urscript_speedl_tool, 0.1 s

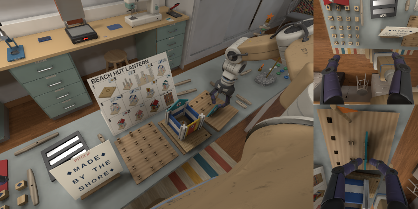R 316 586 529, 0 100 0, 67 0 -75, 15, tips 0 -16 146, 0 16 146. L -379 331 44, 0 100 0, 79 0 62, 126, tips 0 75 146, 0 -74 147. Base. Head -38 48. Camera 676, 0 75 67, 100 0 0

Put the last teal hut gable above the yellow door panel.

speedl(in_tool([0.002, -0.002, 0.064, 0.00, 0.00, 0.00]), a=5) # right
rq_move(242) # right
set_thumb([0.000, 0.024, 0.000]) # right
set_index([0.000, -0.023, 0.000]) # right
speedl(in_tool([0.000, 0.000, 0.000, 0.00, 0.00, 0.00]), a=5) # left
rq_move(0) # left
set_thumb([0.000, 0.000, 0.000]) # left
set_index([0.000, 0.000, 0.000]) # left
set_base([0.000, 0.000, 0.00])
set_head([0.00, 0.00])
